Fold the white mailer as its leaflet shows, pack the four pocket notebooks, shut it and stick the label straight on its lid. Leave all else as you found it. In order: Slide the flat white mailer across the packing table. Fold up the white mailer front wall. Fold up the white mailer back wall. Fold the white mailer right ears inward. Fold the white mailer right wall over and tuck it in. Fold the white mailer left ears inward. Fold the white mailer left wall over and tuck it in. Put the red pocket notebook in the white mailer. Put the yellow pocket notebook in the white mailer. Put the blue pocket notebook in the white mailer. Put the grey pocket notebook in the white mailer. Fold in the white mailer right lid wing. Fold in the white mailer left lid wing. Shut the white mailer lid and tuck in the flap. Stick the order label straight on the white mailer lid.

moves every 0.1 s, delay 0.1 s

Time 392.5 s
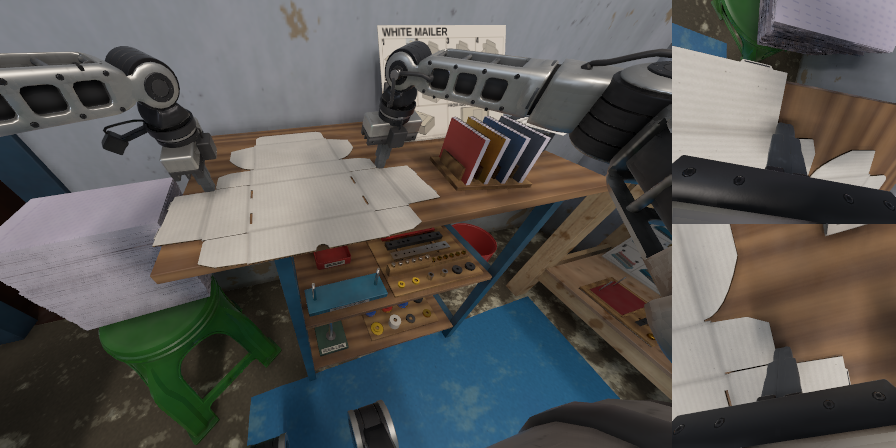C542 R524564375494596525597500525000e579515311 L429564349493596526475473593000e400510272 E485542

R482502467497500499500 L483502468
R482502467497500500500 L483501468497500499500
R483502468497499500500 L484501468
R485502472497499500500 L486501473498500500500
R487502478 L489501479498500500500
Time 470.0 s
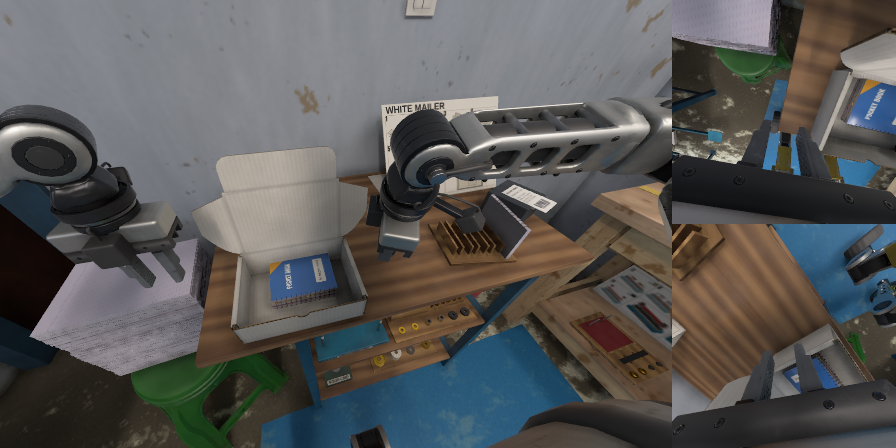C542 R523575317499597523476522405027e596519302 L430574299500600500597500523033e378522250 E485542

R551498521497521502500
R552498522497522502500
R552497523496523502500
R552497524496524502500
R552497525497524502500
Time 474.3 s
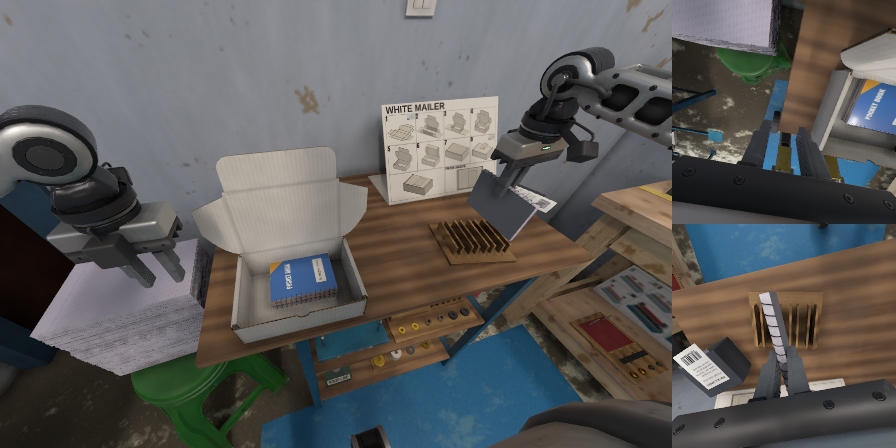C542 R585566347505599509406508468010e616524279 L430574299500600500597500523033e378522250 E485542

R453498476505478497500e499497501
R453499475505477497500e497495504
R452500476505477496500e493495511
R451501478505478496500e489494517
R450502480505479496500
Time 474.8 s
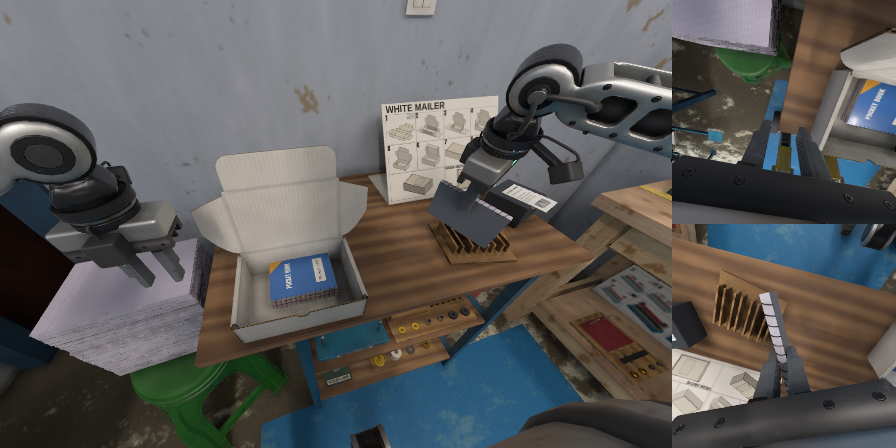C542 R560564334507597522428520433010e614522281 L430573299500600500597500523033e378522250 E485542

R450501481505479496500
R449501483505479497500
R448501485505480497500e468487531
R448502487504481497500e461487532
R448502489505481497500e457487530
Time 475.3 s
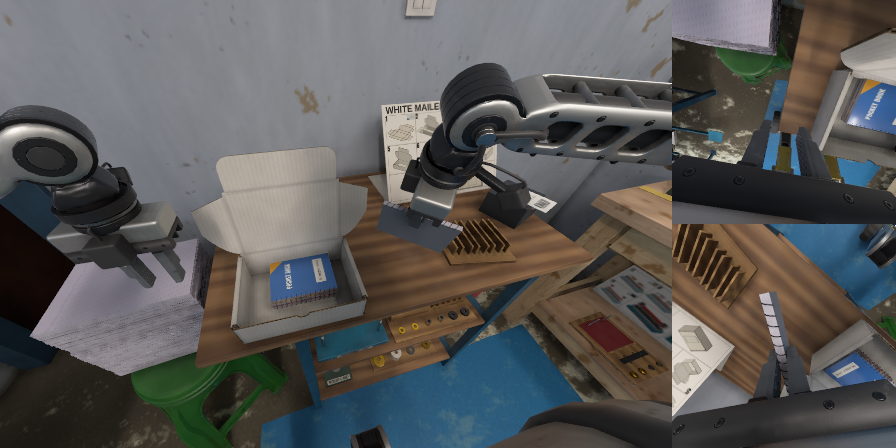C542 R532565324503594534461532414010e601517296 L430574299500600500597500523033e378522250 E485542

R447502490505481497500
R447502491505482497500
R447503492504483497500
R448503493505483497500
R449505493506483497500
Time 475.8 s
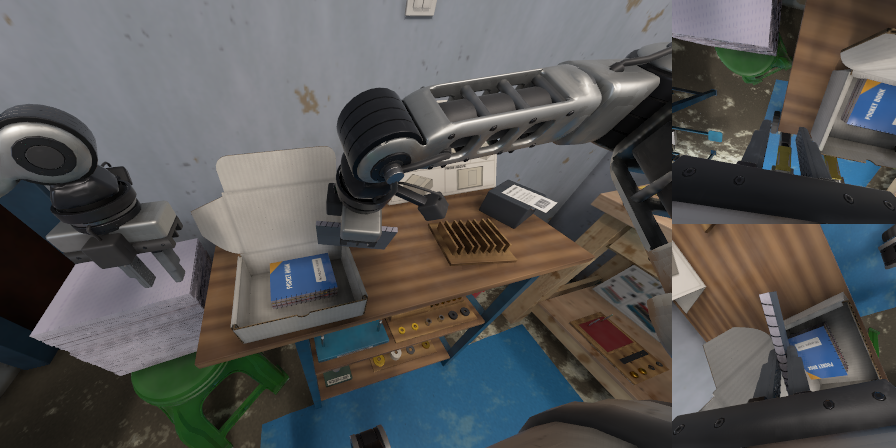C542 R502566319496591542495542409010e575512311 L430574299500600500597500523033e378522250 E485542

R452509495508484498500
R458514497511486499500e457501504
R475522500516492501500
R492529502520498504500
R501531500520500505500
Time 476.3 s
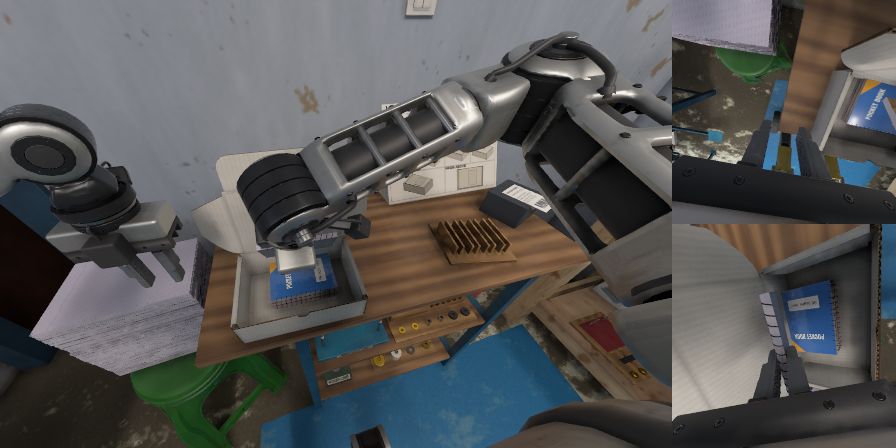C542 R479573317487581557519558421010e550512316 L430573299500600500597500523033e378522250 E485542

R502529498518500505500
R501524498514500504500
R500518499510500503500
R500509500
R500502501501500500514
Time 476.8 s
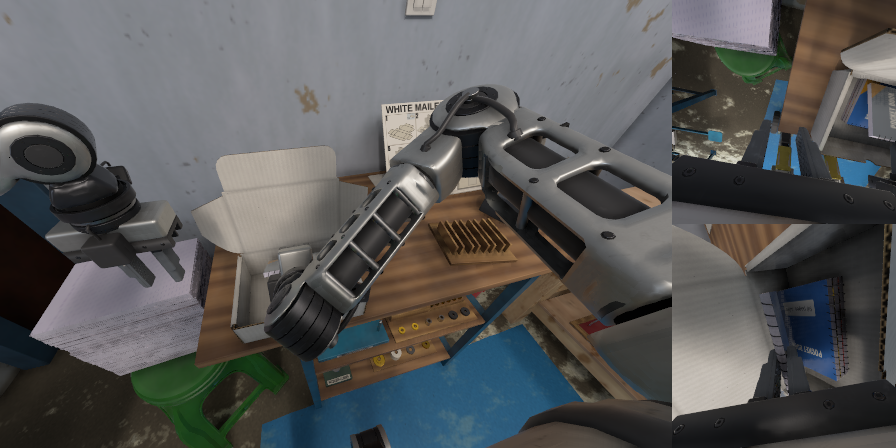C542 R479587316481560578514580442010e538523316 L430573299500600500597500523033e378522250 E485542

R500498503
R500498504498500499516
R500502502492500498500
R501506499486500497506
R502508496484500496500
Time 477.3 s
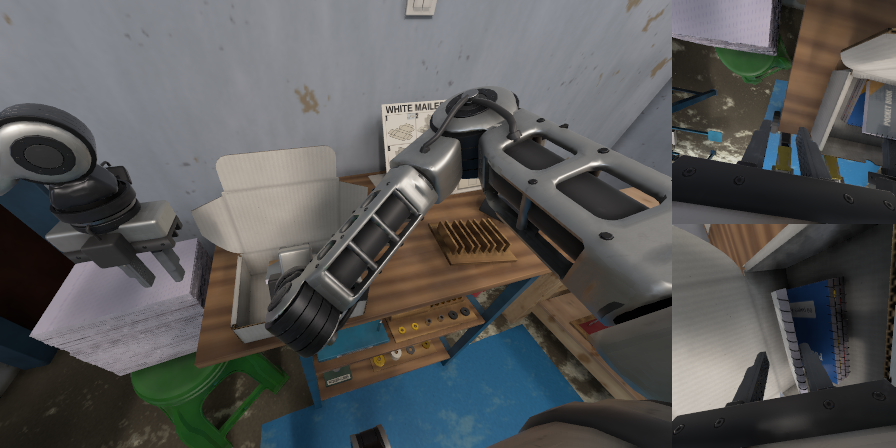C542 R479588317483566574515576436046e542522317 L430573299500600500597500523033e378522250 E485542

R501508494483500496500
R501509492483500496500
R502511492484500496500
R501510494486500497500
R501507497488500498500
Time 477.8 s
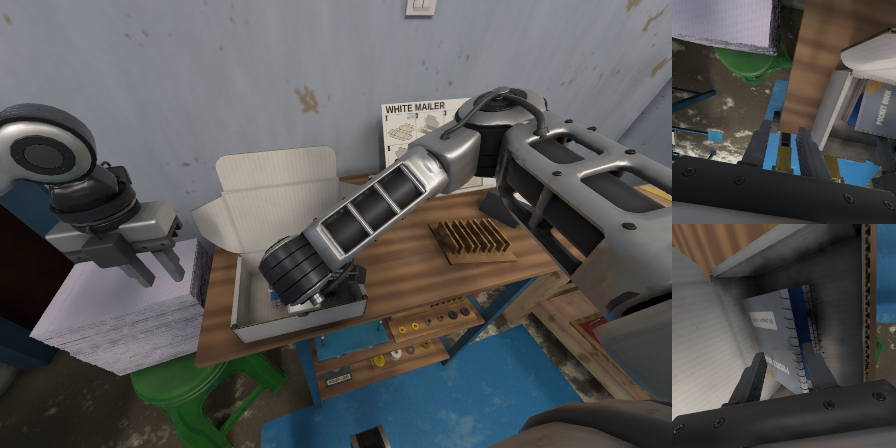C542 R480593314488585552520553418046e547523317 L430573299500600500597500523033e378522250 E485542

R501505498489500497500
R501504498489500497500
R501504497490500498500
R501503497492500498500
R501501497495500499500
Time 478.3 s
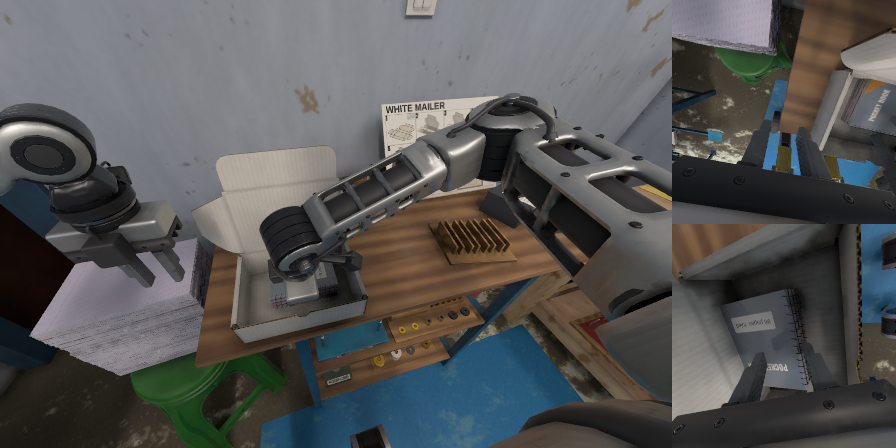C542 R481596312492595531522532408046e551525317 L430573299500600500597500523033e378522250 E485542

hold
hold
hold
R502484494e501487499 L508502502
R504467488500500500491 L517504503
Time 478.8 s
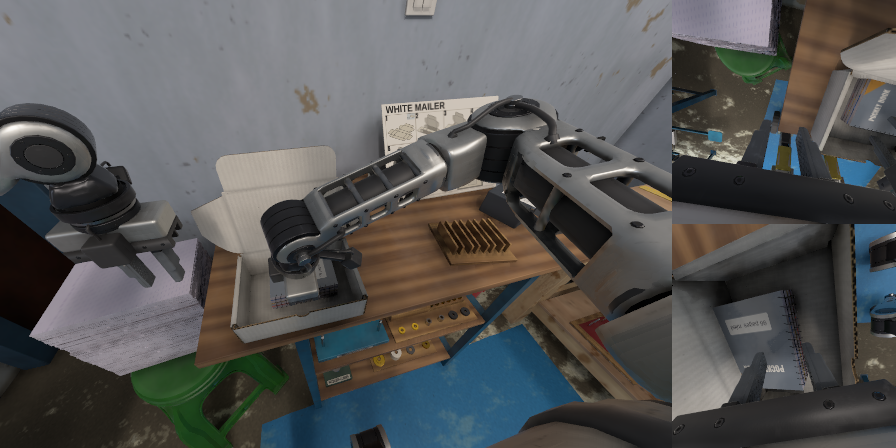C542 R481596311493596528522529407046e551525317 L430573299500600500597500523033e378522250 E485542

R510458488 L520505503
R517460491498500502500 L520505504
R528470500495499508500 L520505504
R538482510493498513505 L519505504
R542491516492498516500 L519506504
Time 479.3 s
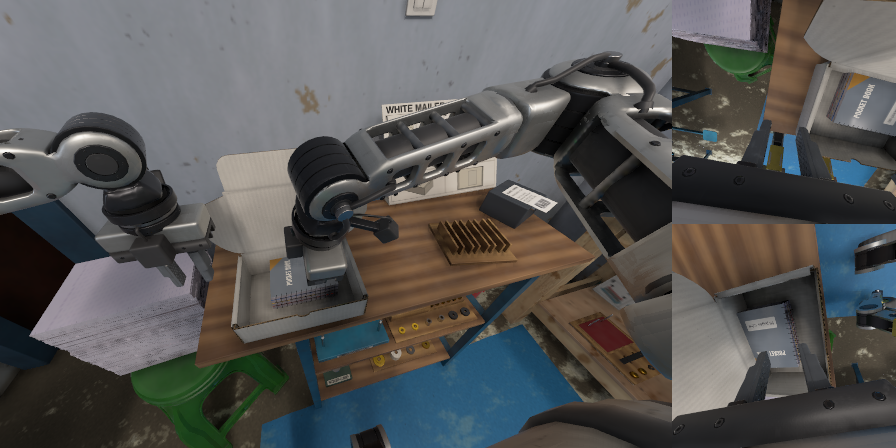C542 R491576308484596524521527406037e564515315 L441576301500600500597500523033e383522258 E485542

R541496517491498516505 L518506503
R541499518490498517500 L517507503
R540500520490498518504 L515509503
R539502523490498518500 L512511502
R535503526489497520505 L507514501
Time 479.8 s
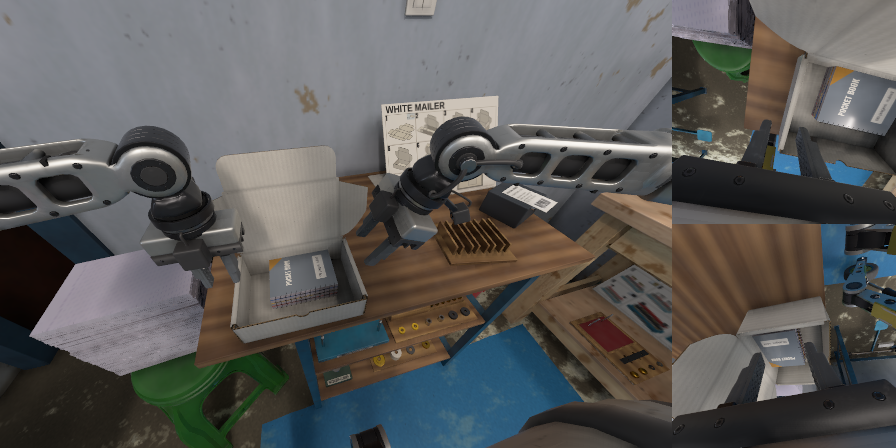C542 R513575318453588506517516403051e605526294 L450580303500600500597500523033e388524265 E485542

R529504531488497522500 L503516501
R522506537488497524500 L501515501
R509507541487497525500e489512515 L500509501
R498508543487497524506e476517530 L500503500
R491508543489497522500e468521535
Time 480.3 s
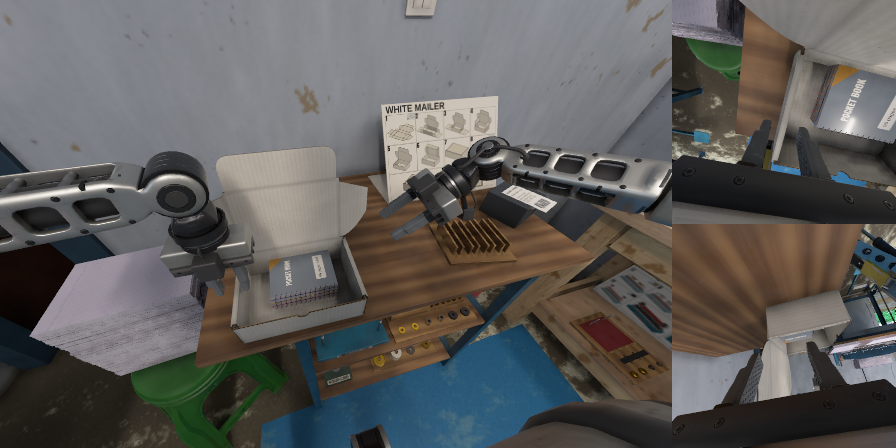C542 R525578337420558485519500402063e611533286 L452587303500600500597500523033e390528267 E485542

R487508541491498520500
R482508538493499515500
R479507533495499509500
R485503520498499504500
R494501507
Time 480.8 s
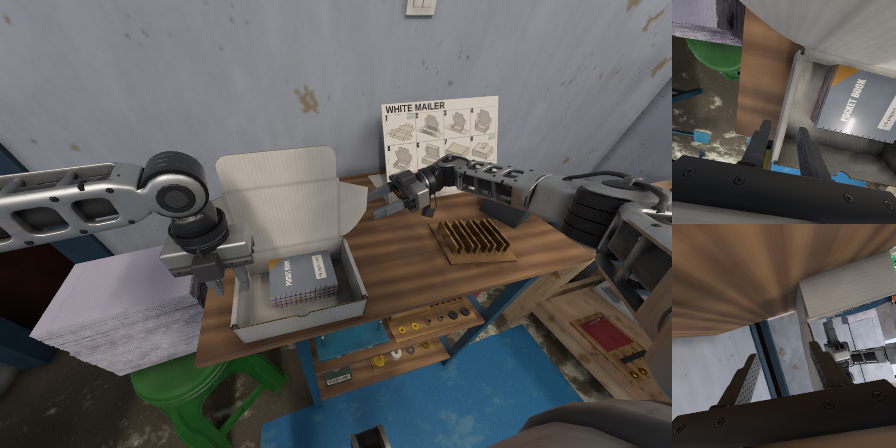C542 R516582358408531475524492403062e588546305 L452587303500600500597500523033e390527267 E485542

hold
hold
R495500498 L500509500e500501500
R491499496 L500518500500500500497e500504501
R490499495 L500520500501500500507
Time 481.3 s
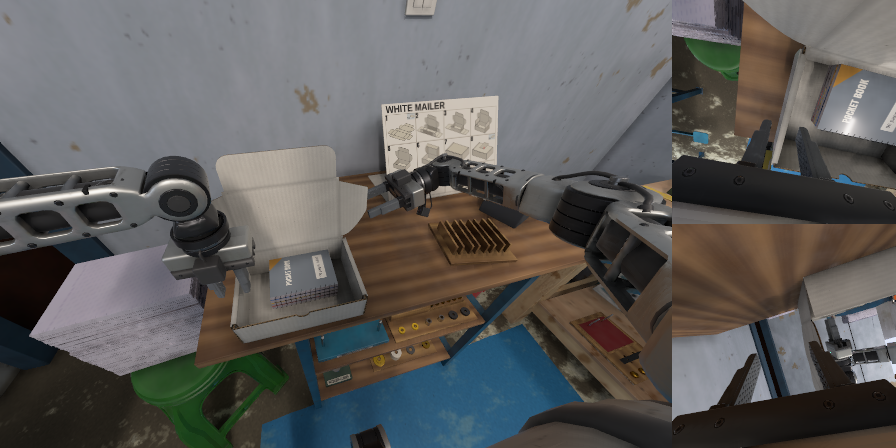C542 R515582357408531475524492403062e588545305 L452589303500600500597500523033e390527267 E485542

R490500496 L500519500
R490500496 L499519500500500500500
R490500495 L500518500500500500490
R490500496 L500511500
R491499494 L500503500500500500472
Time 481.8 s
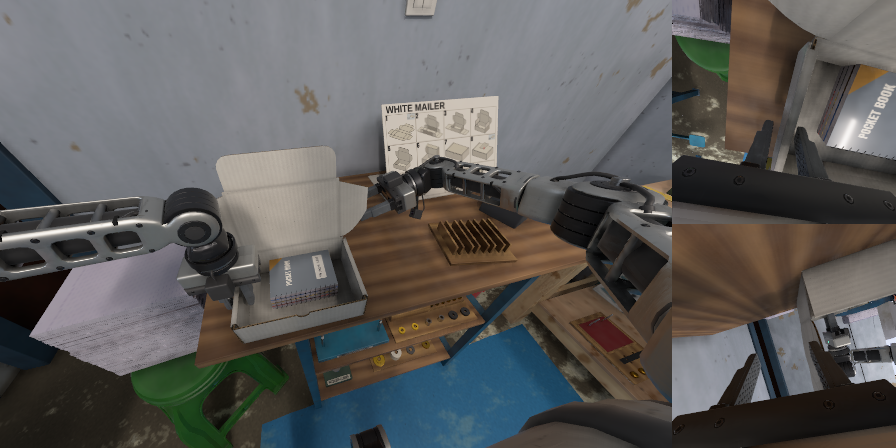C542 R509582355408531475523492403062e588546305 L452600303500600500597500523020e390533267 E485542

R496499485
R502499476
R499498472
R493497472e517494488
R486495474e511493493
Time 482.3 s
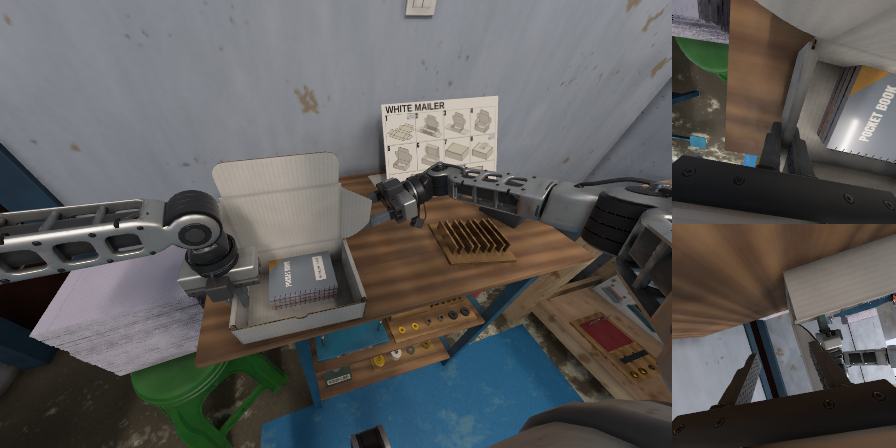C542 R507581345408531476523493403062e595545301 L451600303500600500597500522009e390533267 E485542

R481493478
R479489483
R478485489500500501494
R477481495
R478479500500500500484
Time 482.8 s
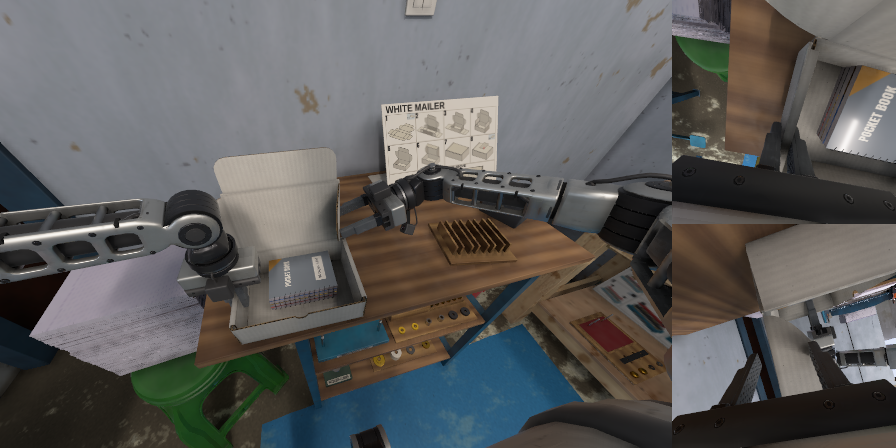C542 R497576336408531476523493403056e598542299 L451600303500600500597500523009e390533267 E485542

R480479504
R483481507499500500477 L501500500
R489490508
R495498507
R499501504
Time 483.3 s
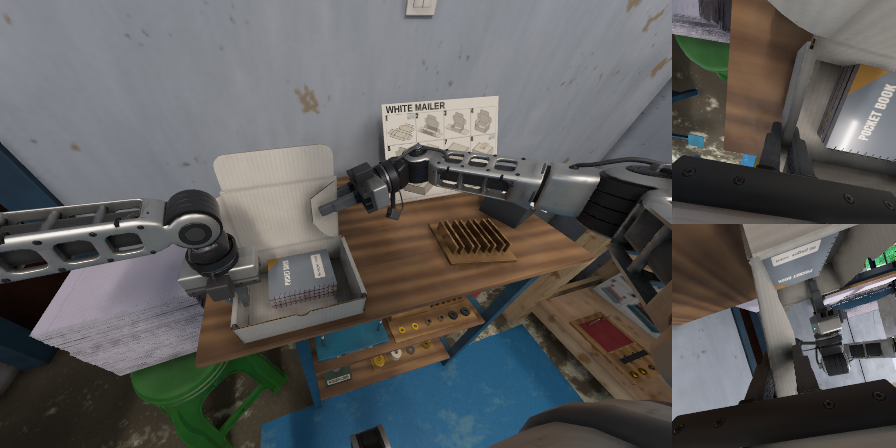C542 R489568339408531475524492403022e592540304 L452600303500600500597500524009e390533267 E485542

hold
hold
R500501501501501500490
hold
R500501500500500500500
R500501500500500500497
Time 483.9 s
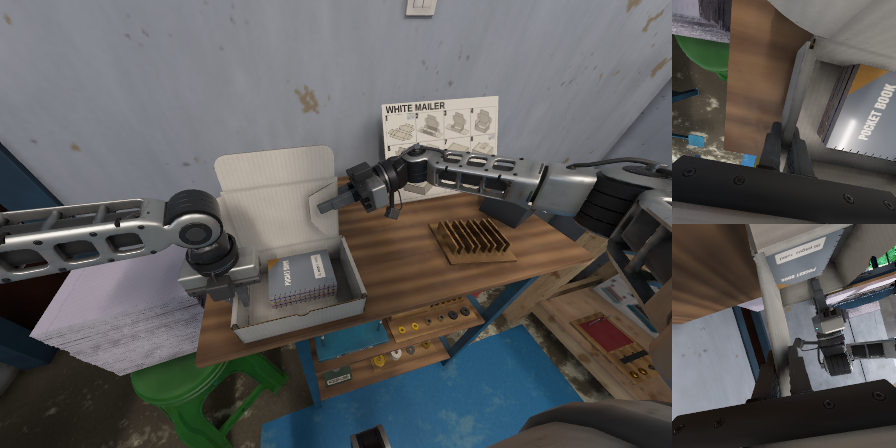C542 R489568339408531476523493403013e592540304 L452600303500600500597500524009e390533267 E485542

hold
hold
R501501500500500500495
R501502498500500500495
R501503499
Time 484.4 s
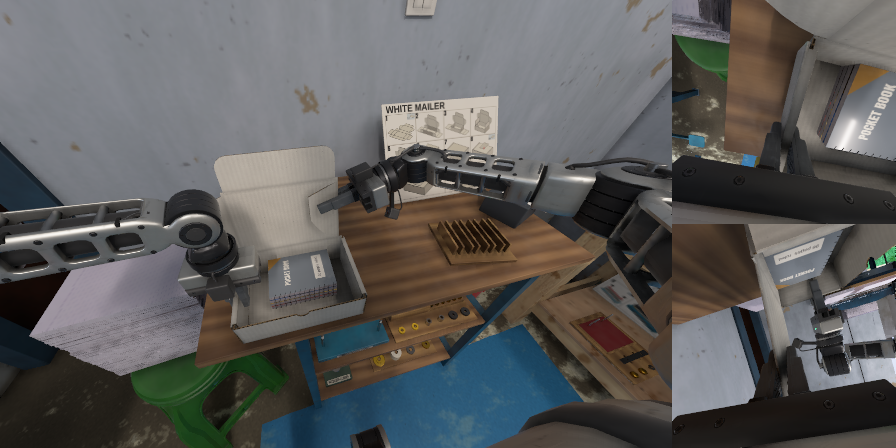C542 R489568339408531475524492403009e591540304 L452600303500600500597500524009e390533267 E485542

R500505499
R500506500
hold
hold
L501494500500500500515
L500485500500501500500
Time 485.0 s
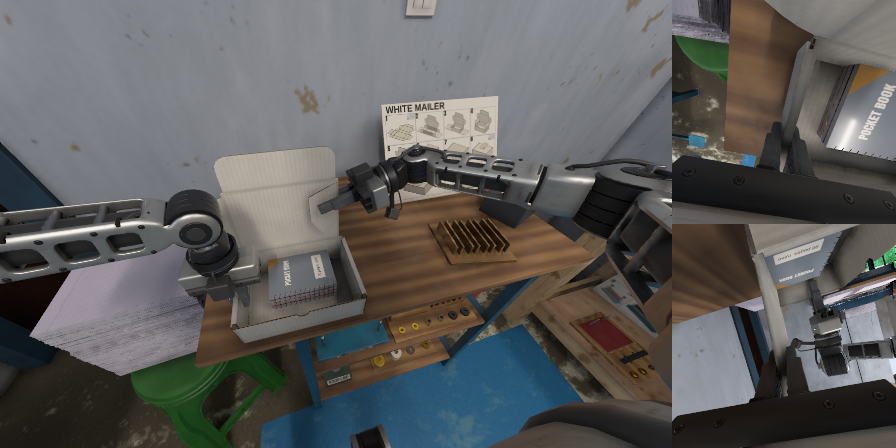C542 R489568339408530474525493403008e592540304 L452600303500600500597500524009e390533267 E485542

L497470501501503499500
L493460502501507499495
L488465504501512498500
L485477505502517497496
L483485505503519497500
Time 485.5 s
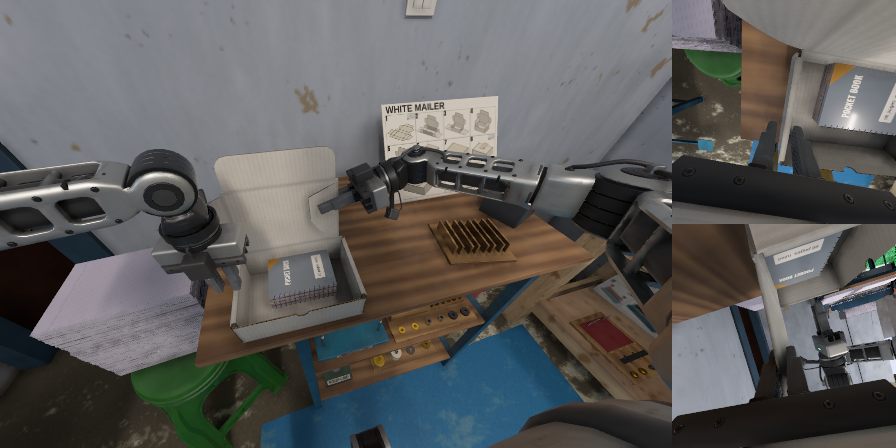C542 R489568339408530475525493403008e592540304 L449585304502600502599498513019e387526264 E485542

L483488505503519497497
L483490505502518497500e489497485
L484491506503518497497e491495486
Re502498499 L484491506503519497500
L484491506503519497500
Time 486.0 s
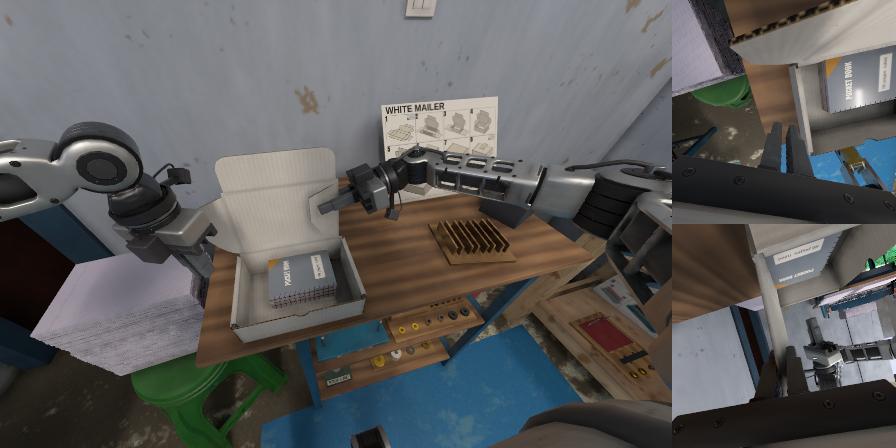C542 R489568339408530475525493403008e592540304 L440578307509599505597492477008e381524256 E485542

L484491506503518497500
L485493507503518497500
L486492508503519497500
L487492510503519498492
L489493511504519498500
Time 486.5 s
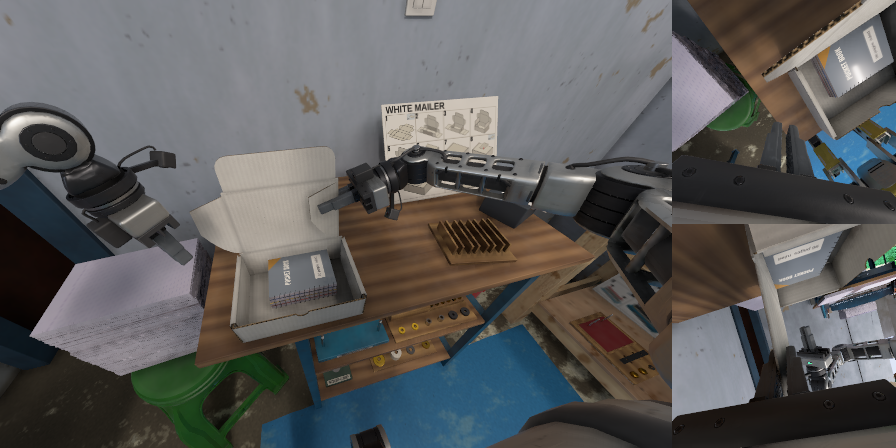C542 R489568339408530475524493403008e592540304 L431573310518598506582489444008e378525250 E485542

L490493513504519497500
L491494515504518497500
L494494518505518498500
L496495519506518498500
L498495520506518498500
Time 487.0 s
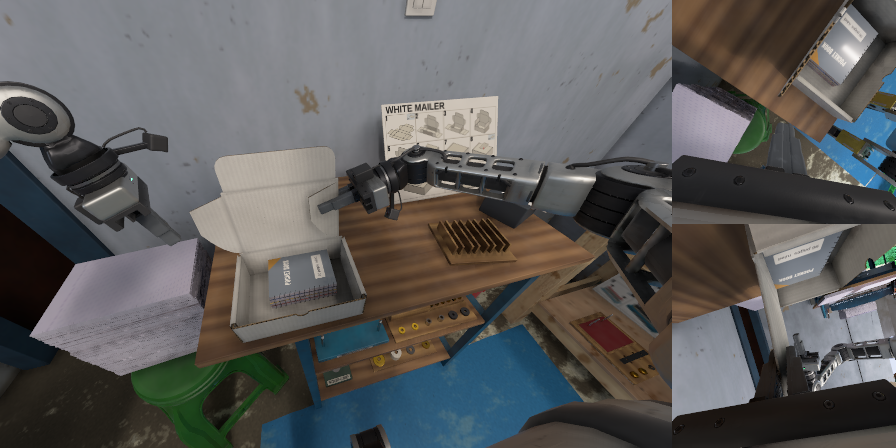C542 R489568339408530475524493403008e592540304 L426569318525597506557491418000e378526252 E485542

L503496522506518498500
L509497523506518499500
L519498517507513500500
L526500506508508502500e504496505
L520500489512504504500e491496487
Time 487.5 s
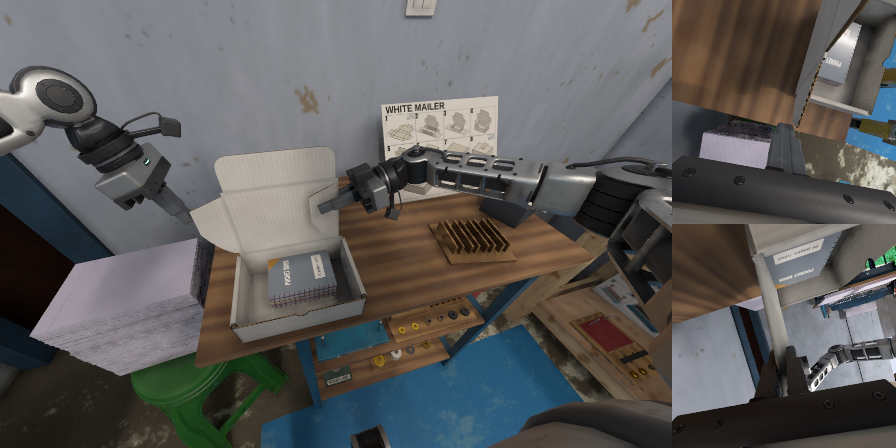C542 R489568339408530475524493403008e592540304 L430567328530595509528500404000e384527259 E485542

L513498476516501504500
L515499473518500505500
L521500477518499506500
R500506501 L528500485517499507500
L533500493516498508500
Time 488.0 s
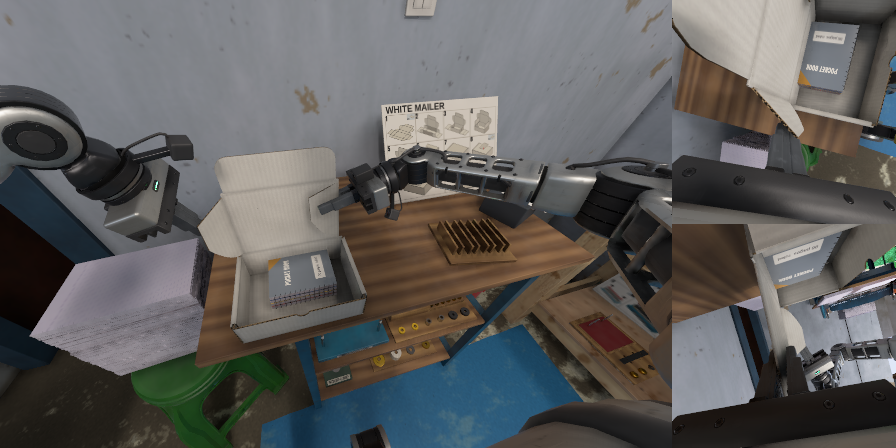C542 R489568339408530474525494403008e592540304 L441566319521591536523531408000e377526250 E485542

L535501505515498509500
L533501516514497509500
L526501528511497507500
L517501534508498506500
L508501523
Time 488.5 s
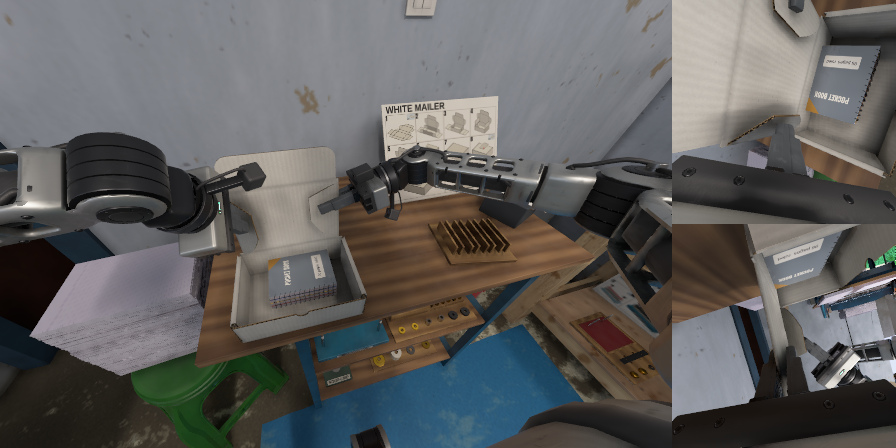C542 R489568339408530475524493403008e592540304 L457566323505580560520558421000e387525264 E485542

L502501508501499501500
hold
hold
L491499482495501497500
L482498465488502494500e475494472
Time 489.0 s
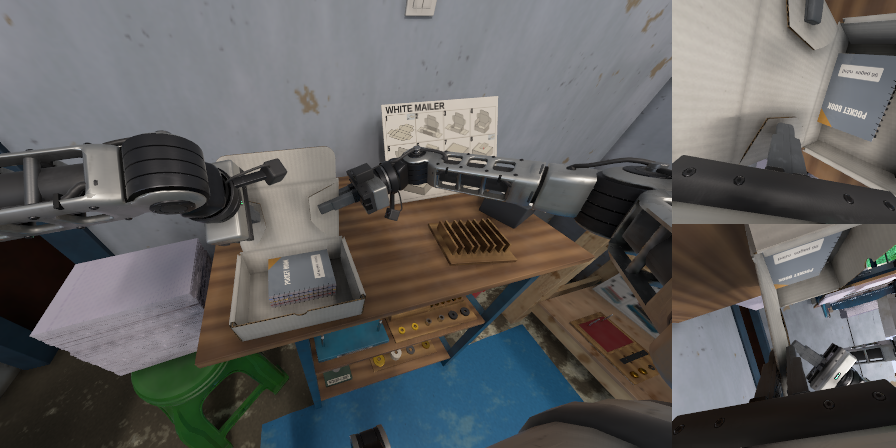C542 R489568339408529475524493403008e592540304 L459566329502578563519561424000e391525268 E485542

L474499468484502493500
L470498481482501495514
L471486490482499497510
L476471497484498500513
L481462506484498503500
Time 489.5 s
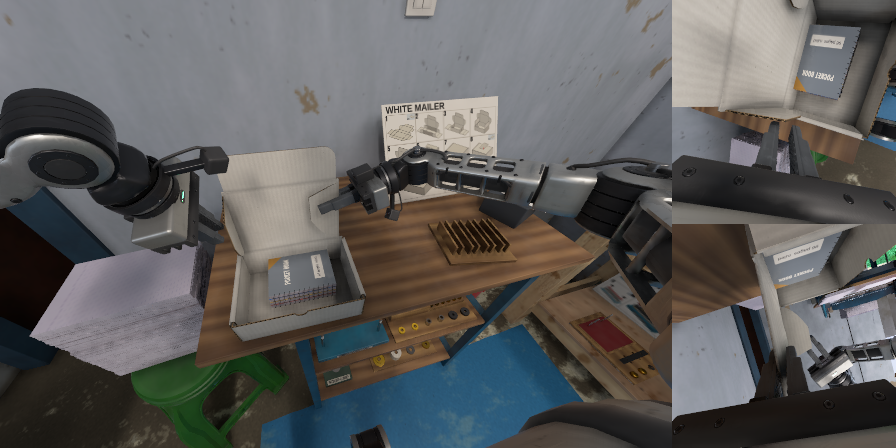C542 R489568339408529475524493403008e592540304 L446563316510591539523536410013e381522255 E485542

L485460516484499504513
L488468530485499504500
L490479541487499504512
L494487543489499504500
L499490541491499503500e544485530
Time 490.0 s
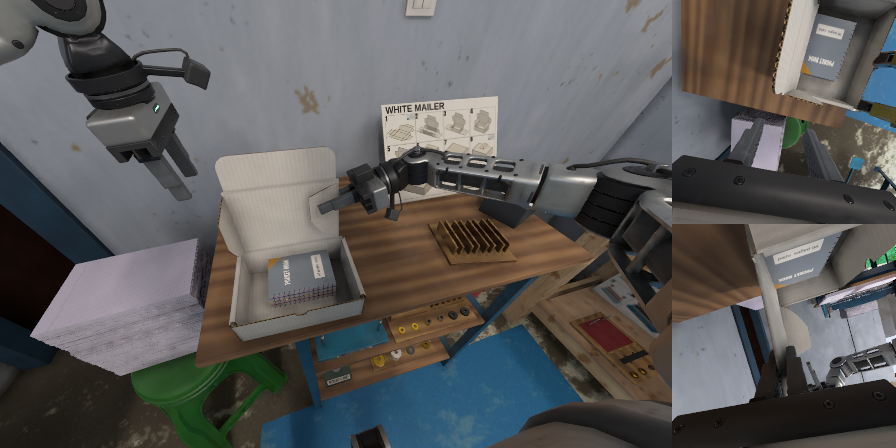C542 R489568339408530475524493403008e592540304 L438545328504599512524510403050e393512267 E485542

L509493536493499503500e548488528
L528496527496499502500e549493525
L542500516
L542500503500500501500
L535501493
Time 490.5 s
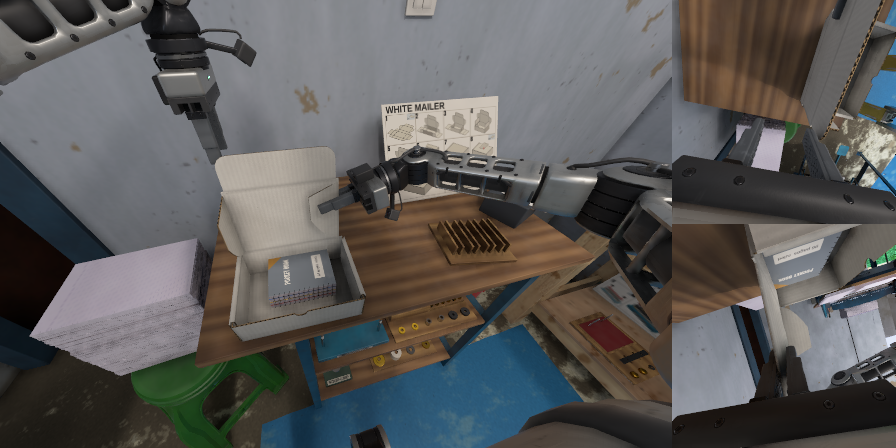C542 R489568339408530475524493403008e592540304 L448541344501600500524499403050e418507281 E485542

L529503484
L525506479
L523512477500500500500
L522519479e492506499
L519525483498500499500e494509500
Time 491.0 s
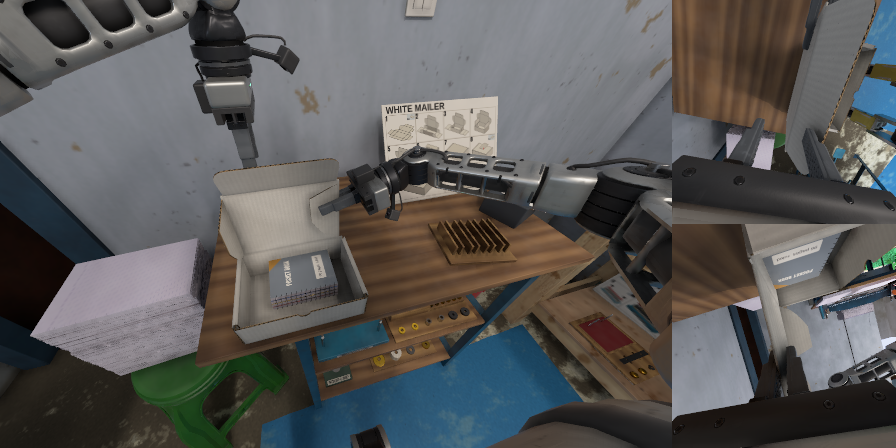C542 R489568338408530474526494404008e592540304 L463543335499600501524501403050e419508282 E485542

L515528487496500498500e496513502
L510527490493500497500
L506522492493499497500
L502513496
L501506498498500499500
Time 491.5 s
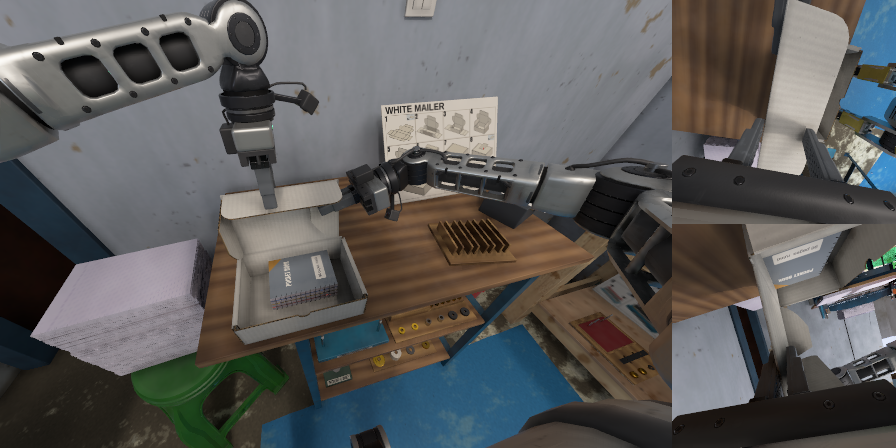C542 R489568338408530474526494404008e592540304 L469555328502600493524493403051e417513283 E485542

L500505499
hold
R499505503499503498515
R499503501500501498511
R500499498500500499512
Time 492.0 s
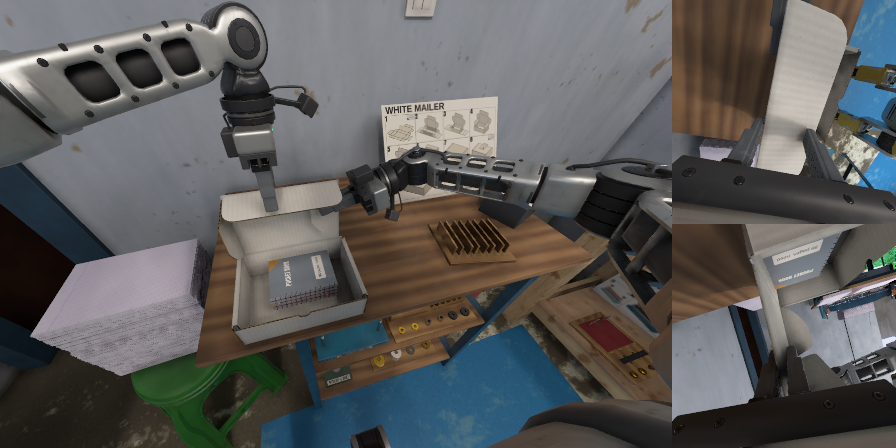C542 R489569338408530474525494403022e592540304 L470556328502600492524492403051e417514283 E485542

R504499497500500500500
R509502497500500500527
R514505497
R519505500500500500508
R523505505
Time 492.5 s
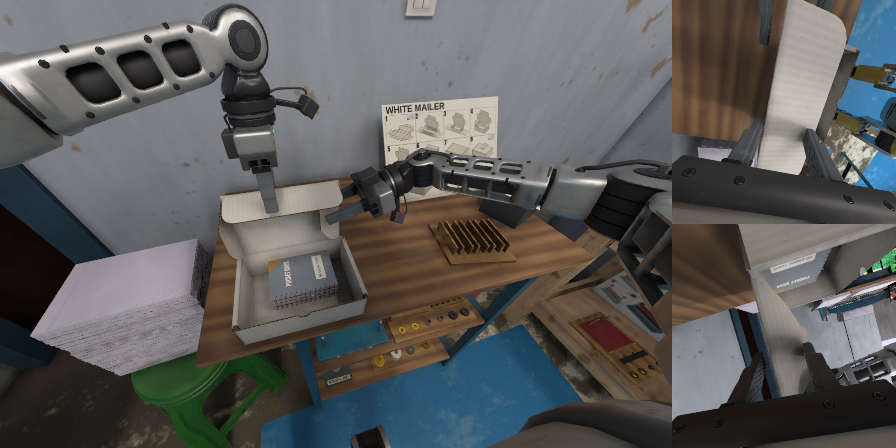C542 R493570337409531474525494403048e595540302 L470556327503600491524491403051e417514283 E485542

R526505510500500500494 L500504498503500501500
R528504514 L503507489509499503500
R524507516500500498467 L505510481513499504500
R510517516498500494500 L506512478515499504500
R494528514497499491480 L506514478515499504500
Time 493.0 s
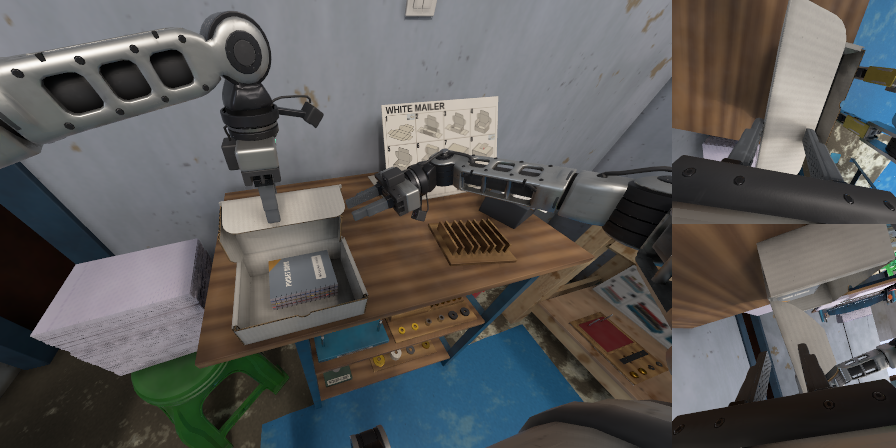C542 R507573343409533474525493403019e597541300 L471559322498600505525506403051e411514280 E485542

R480534509497499491500 L506518478514500504500
R472536501498500493500 L506521478513500503500e493499496
R468534493 L505524479512500503500
R468527488 L505527481510500503500
R473520485500500500500e489507504 L504530483507500502500
